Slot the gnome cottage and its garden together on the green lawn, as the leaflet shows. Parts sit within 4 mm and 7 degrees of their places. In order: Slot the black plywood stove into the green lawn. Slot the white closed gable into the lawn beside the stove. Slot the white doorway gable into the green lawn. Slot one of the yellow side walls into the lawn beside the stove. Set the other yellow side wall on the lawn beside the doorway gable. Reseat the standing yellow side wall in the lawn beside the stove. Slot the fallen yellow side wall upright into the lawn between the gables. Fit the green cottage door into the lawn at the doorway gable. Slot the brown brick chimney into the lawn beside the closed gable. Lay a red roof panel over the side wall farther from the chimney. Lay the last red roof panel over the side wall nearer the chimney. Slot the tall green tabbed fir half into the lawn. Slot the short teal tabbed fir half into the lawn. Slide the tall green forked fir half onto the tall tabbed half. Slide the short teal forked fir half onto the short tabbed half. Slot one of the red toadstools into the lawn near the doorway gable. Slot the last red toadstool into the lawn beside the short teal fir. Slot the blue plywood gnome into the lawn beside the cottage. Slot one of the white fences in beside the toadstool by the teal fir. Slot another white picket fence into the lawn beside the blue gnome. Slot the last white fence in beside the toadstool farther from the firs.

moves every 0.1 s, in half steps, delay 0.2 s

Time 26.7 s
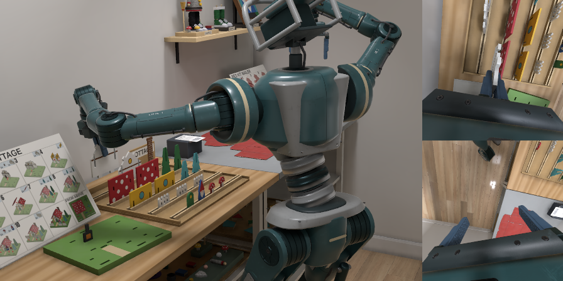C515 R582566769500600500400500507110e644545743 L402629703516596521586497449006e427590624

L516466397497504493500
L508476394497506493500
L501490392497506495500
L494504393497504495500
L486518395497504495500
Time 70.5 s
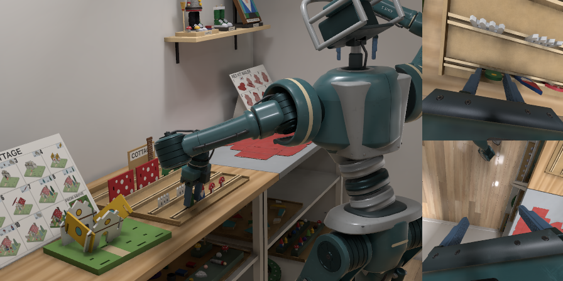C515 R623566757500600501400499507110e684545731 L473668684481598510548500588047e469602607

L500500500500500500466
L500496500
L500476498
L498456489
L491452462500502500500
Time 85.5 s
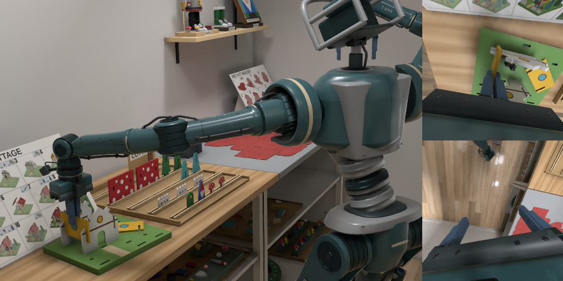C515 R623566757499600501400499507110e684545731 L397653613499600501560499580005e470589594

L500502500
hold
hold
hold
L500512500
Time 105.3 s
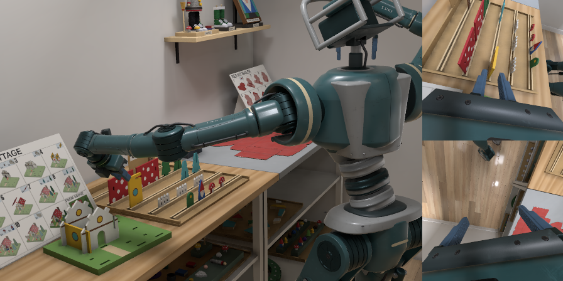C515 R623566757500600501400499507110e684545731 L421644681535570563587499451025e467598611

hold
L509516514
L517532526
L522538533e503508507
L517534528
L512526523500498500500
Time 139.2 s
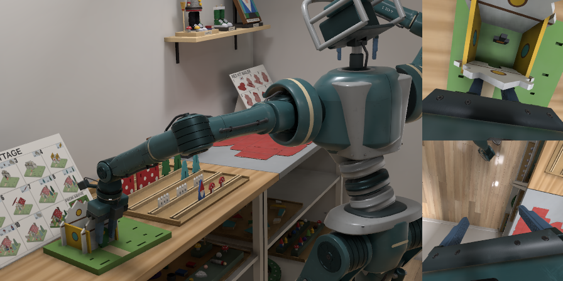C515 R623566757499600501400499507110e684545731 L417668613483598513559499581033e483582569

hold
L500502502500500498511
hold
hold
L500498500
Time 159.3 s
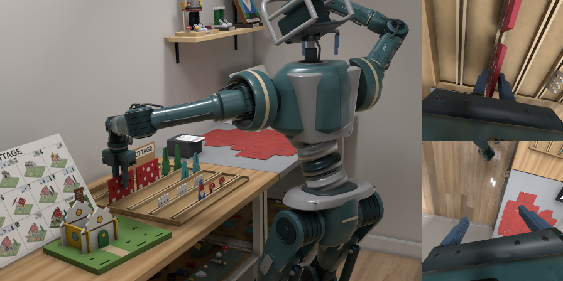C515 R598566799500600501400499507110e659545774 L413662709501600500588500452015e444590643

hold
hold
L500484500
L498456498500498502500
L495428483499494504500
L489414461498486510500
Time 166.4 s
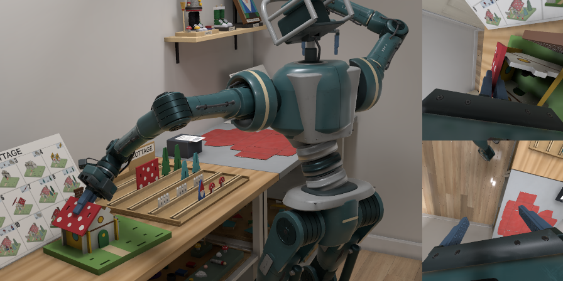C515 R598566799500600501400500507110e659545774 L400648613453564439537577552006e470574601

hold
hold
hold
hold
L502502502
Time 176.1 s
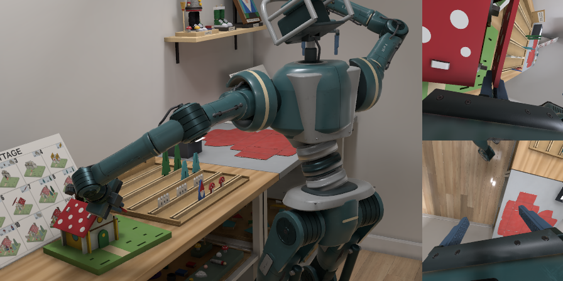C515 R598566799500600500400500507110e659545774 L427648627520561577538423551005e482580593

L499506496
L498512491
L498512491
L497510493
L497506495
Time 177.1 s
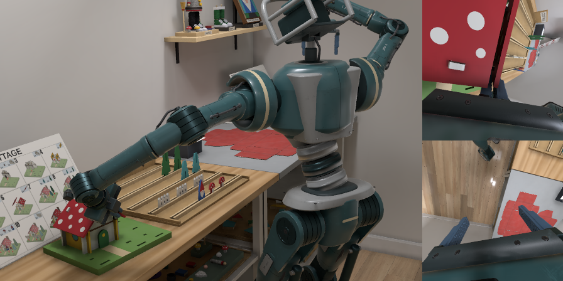C515 R598566799500600501400499507110e659545774 L426651625520561576539423551005e480582594

L497508493
L495508495
L496504497500500500510
L498502500502500500509
hold
L500500500500500500500
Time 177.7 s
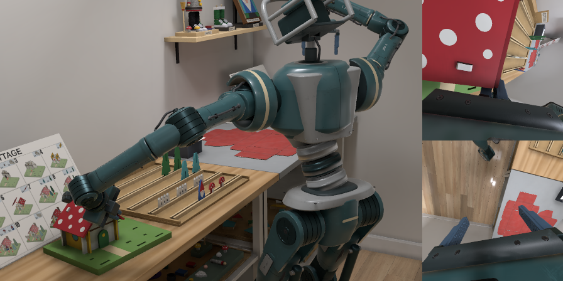C515 R598566799500600501400499507110e659545774 L425652624520561577539423551012e479583594

L499496496
L493480474
L487462453
L483450440
L487450442
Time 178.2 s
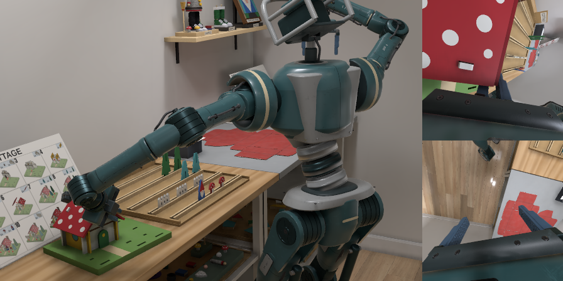C515 R598566799500600500400499507110e659545774 L424650620520561577539423551014e478582595

L507460475500502500500
L532472512500504502500
L551480551497510506500
L558484577494516509500
L555486594491522513500
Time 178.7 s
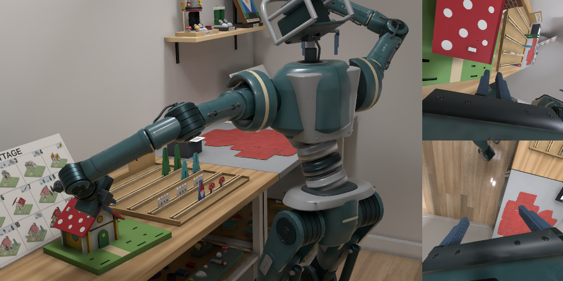C515 R598566799500600501400500507110e659545774 L426639614520562576541424551014e483576592

L546490599491528517511
L535492601490530518500e513478498
L529492603492530519500
L526494605492532519500
L524494607490532518500
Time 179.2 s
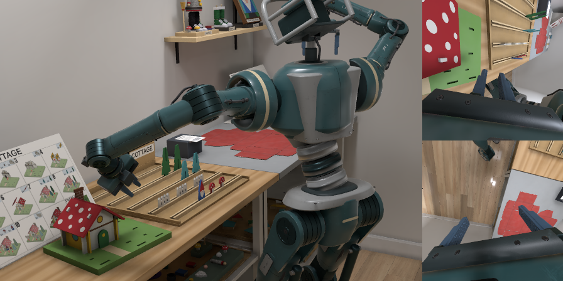C515 R598566799500600501400500507110e659545774 L438637637527570566559434547026e490568590

L520496606490530518500
L519496603490530518500
L518496605490532518500
L519496603490530518500
L518496605490530518500
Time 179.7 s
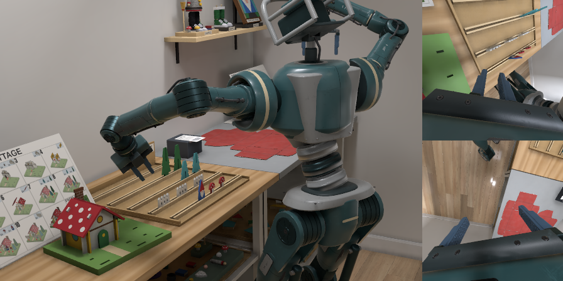C515 R598566799500600501400500507110e659545774 L444635667531582549582451531025e479565596

L518498605490530518500
L519498603490530518500
L517498603490530518500
L516498605490530518500
L514498605490530518500
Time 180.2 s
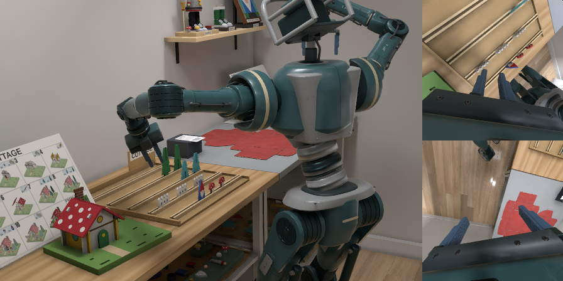C515 R598566799500600501400500507110e659545774 L448635694528591532594468510025e460572612

L516500607490530518500
L514500605490530518500e447564626
L514500605490530518500e460550631
L512500606490532518500
L508504607490532518500
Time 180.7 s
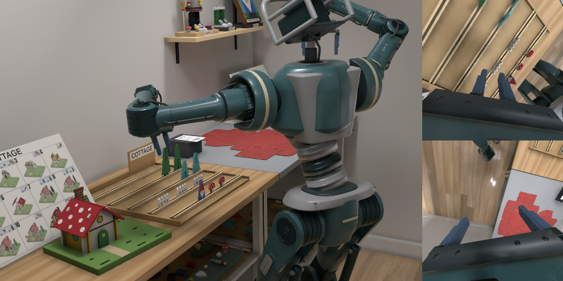C515 R598566799500600501400500507110e659545774 L452634721519597516598483486025e444589642

L501504608490530518500
L494506607492530519500
L483506607493528517500
L474512601493522513500
L470516592496514509500
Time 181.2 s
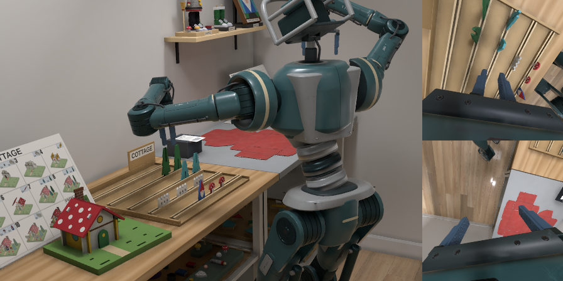C515 R598566799500600501400500507110e659545774 L452635747507600504593495462025e443594671

L475524564499508506500
L483530535
L491522513
hold
hold
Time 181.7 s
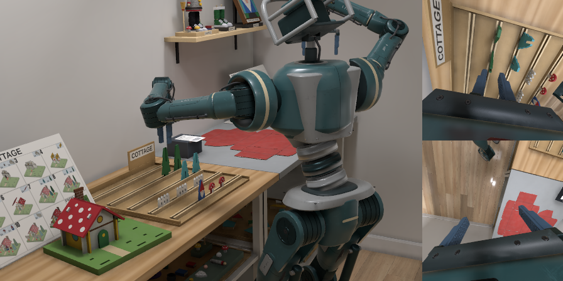C515 R598566799500600501400500507110e659545774 L446641766501600499588499452025e450595693

hold
hold
L498526500
L498550500
L498560500
L500552500
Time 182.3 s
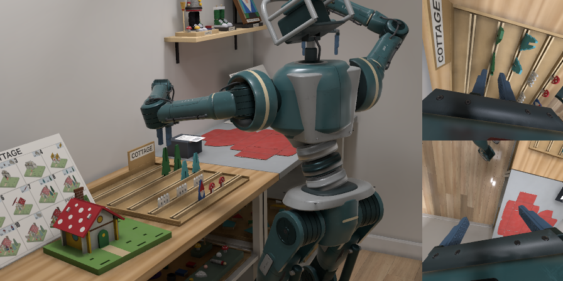C515 R598566799499600501400499507110e659545774 L446644766500600500588500452025e450597692

L500544500
L500536500
L500526500
L500518502
hold
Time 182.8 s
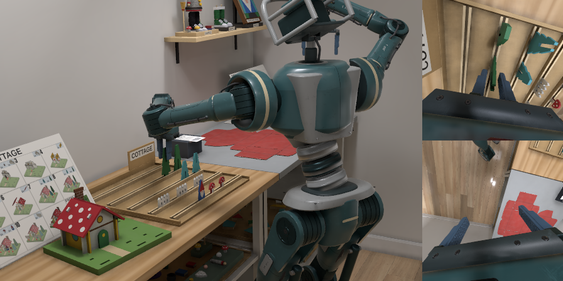C515 R598566799500600501400499507110e659545774 L446656766501600500588499452025e451601692

L500504500
hold
L500500498500500500475
hold
hold
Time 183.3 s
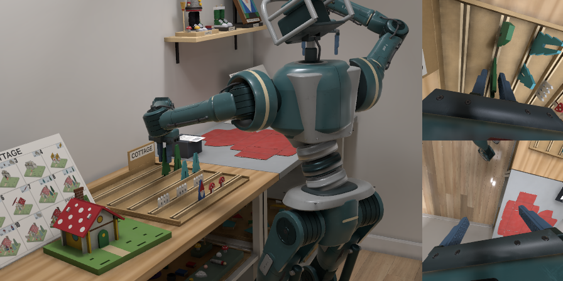C515 R598566799500600501400499507110e659545774 L446658767500600500588500452024e451602692

hold
hold
hold
L500488500
L500466500
L495454483
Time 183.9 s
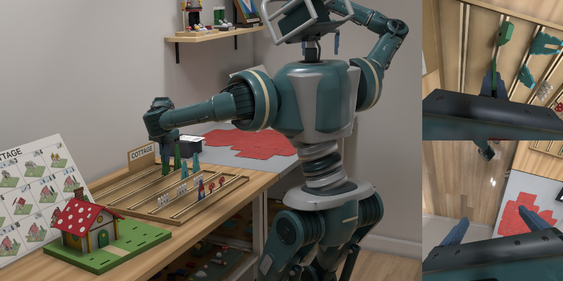C515 R598566799500600501400499507110e659545774 L446658766501600500588499452006e451601692

L486458455500500498500
L478468426498500498500
L473476407497502495500
L473482399497504495500
L470486394497506495500
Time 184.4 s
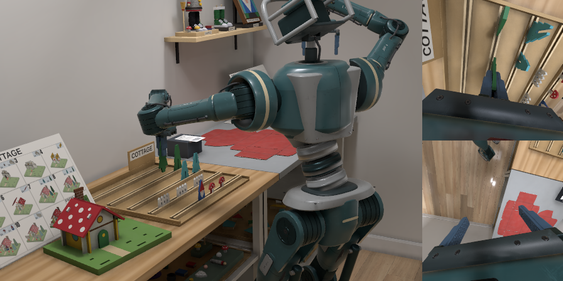C515 R598566799500600500400499507110e659545774 L443648756501600500588499452006e445598679

L469490396497504495500
L470492394495504495500
L472494395495504495500
L472494395497504495500
L471496397497504495500
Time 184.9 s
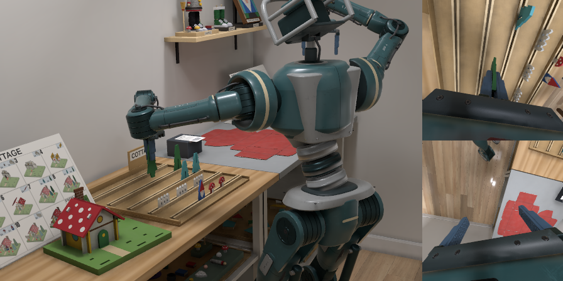C515 R598566799499600500400499507110e659545774 L435645728505600497585494448006e443593653

L471498397497504495500
L470500394497504495500
L469500396496504497500
L470502394496504497500
L470504394497504495500
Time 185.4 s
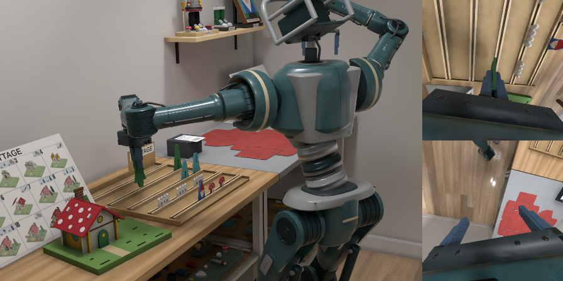C515 R598566799499600500400499507110e659545774 L428644701509600495583490445006e447585631

L470506394497504495500
L469508396497504495500
L471512399496504497500
L472518403496504497500
L478524422e519488475
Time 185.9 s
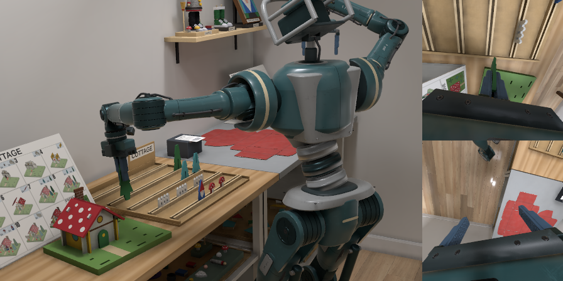C515 R598566799499600500400499507110e659545774 L420646673512599492580486442006e456576616

L485534450
L494530478
hold
hold
L500500500
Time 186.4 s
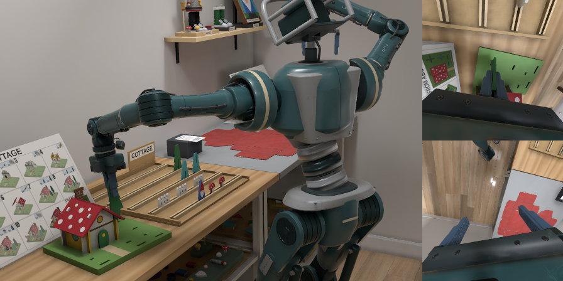C515 R598566799500600500400499507110e659545774 L416652659513599491580485441006e458575613

hold
L500504500
L500512500500502500500
L500516498
L500516500
L500510502
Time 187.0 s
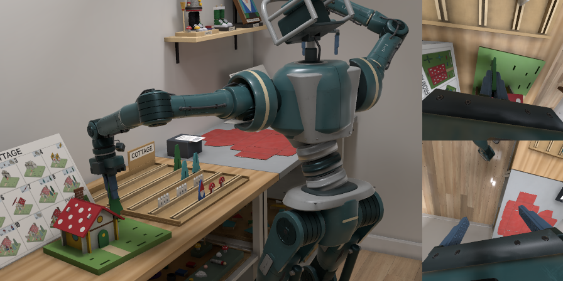C515 R598566799500600501400499507110e659545774 L416653659512599491579485441006e458575613

hold
L500502502
L499500504
L497500504
L495500503
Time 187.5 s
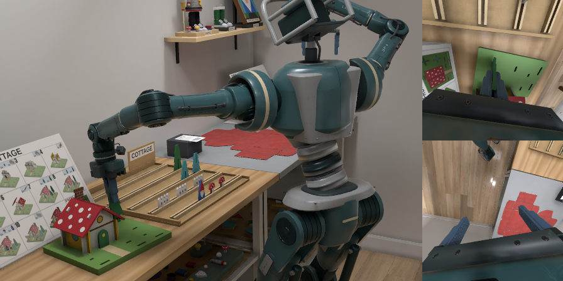C515 R598566799499600501400499507110e659545774 L416656659512599491579485441006e458575614

hold
L498502500505500505500
L501504496508500510500
L505506497509500514500
L507510495509500514500
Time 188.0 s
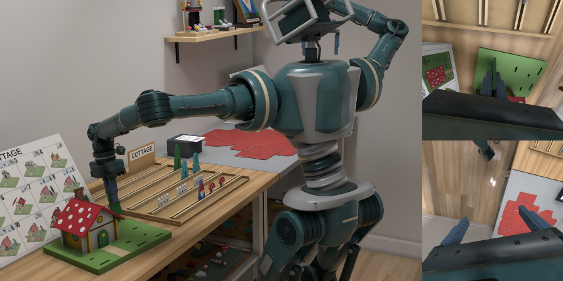C515 R598566799499600501400499507110e659545774 L416656659511599493579487441006e458574613

L507516493511500514500
L507518495510500512500
hold
hold
hold
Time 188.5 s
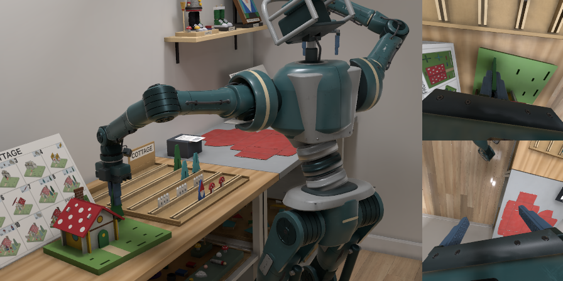C515 R598566799500600501400500507110e659545774 L418658658500600500580500440006e463570608

L500500500500500500510
L500502500500500500508
hold
L500500498
L500492498
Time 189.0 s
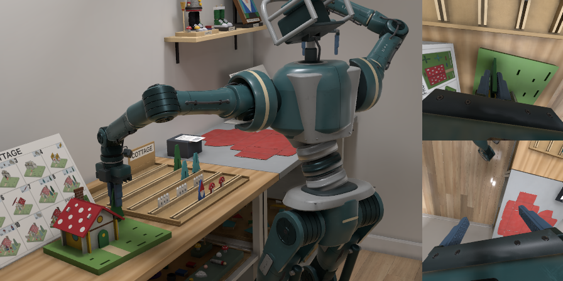C515 R598566799500600501400499507110e659545774 L418658658500600499580500440014e463571608

L500464500
L500434502
L500418502
L503422505500500500511
L515440529e503502496
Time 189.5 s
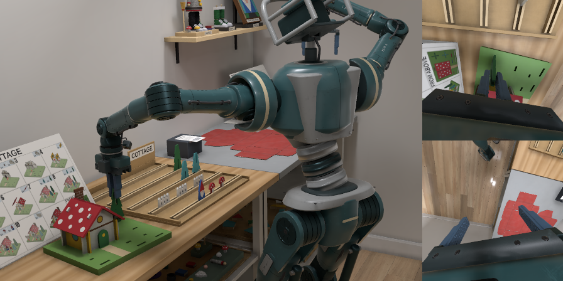C515 R598566799500600501400499507110e659545774 L418647658500600500580500440014e466568606

L528462556e488514508
L539478583500498498500
L547488595500496498500
L552494602500496500500
L552496602500496500500
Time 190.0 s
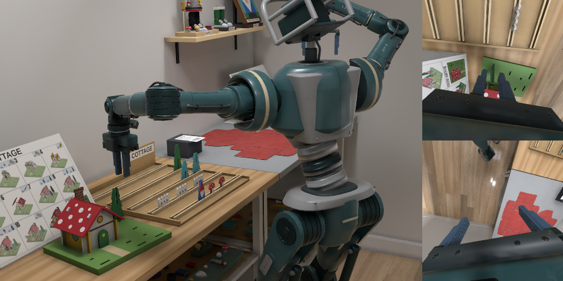C515 R598566799500600501400500507110e659545774 L426637673501600500581499441025e462571609

L552498602500496500500
L551500604
L551500604502496500500
L551502604502496500500
L551504604500496500500e464546599
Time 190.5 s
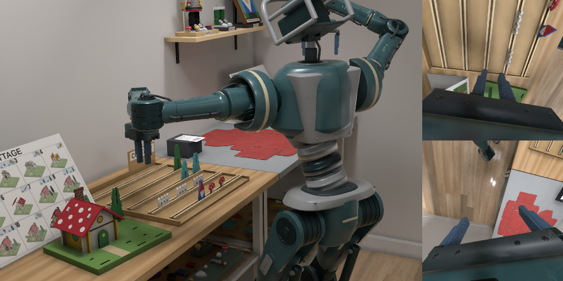C515 R598566799500600501400500507110e659545774 L439636700500600499583499444025e449583627

L551504604500496498500
L550504601500496500500
L550508599500496500500
L552510602502496500500
L551510604502496500500
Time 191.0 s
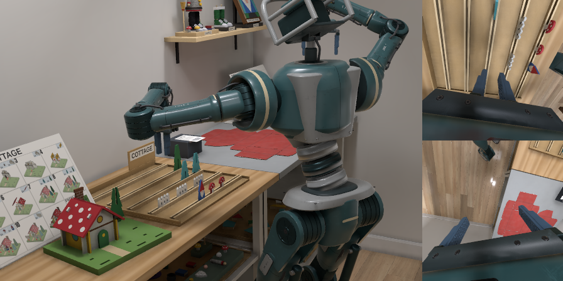C515 R598566799500600501400500507110e659545774 L452638727501600499585499447025e443594654

L550510601500496500500
L552512602500496500500
L552514602502496500500
L552518602
L546520597502498500500
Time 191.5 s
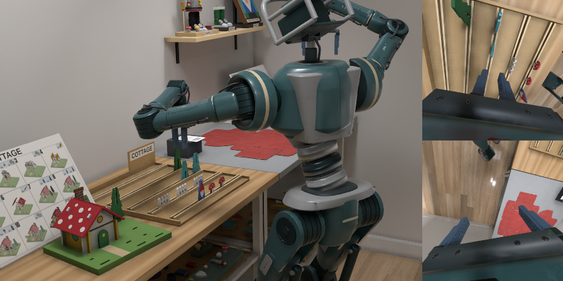C515 R598566799500600501400500507110e659545774 L464640751501600499587499450025e446599678

L544526590
L530534565502498500500
L517536536
L506526511
hold
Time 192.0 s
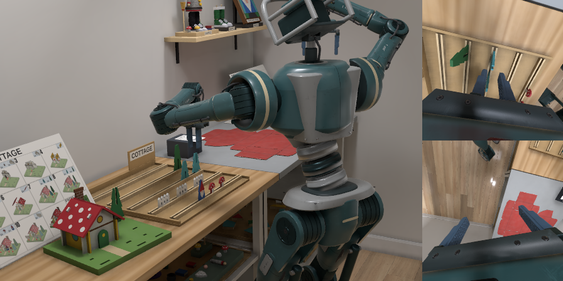C515 R598566800500600501400499507110e659545774 L474647773501600499588499452025e456602701

L498502500
hold
L498504500
L498524500
L498544500
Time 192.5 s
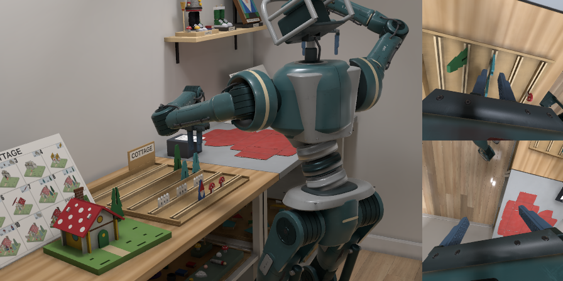C515 R598566799500600501400499507110e659545774 L474649774501600500588499452025e457603702

L500550500
L500544500
L500532500
L500522500
hold
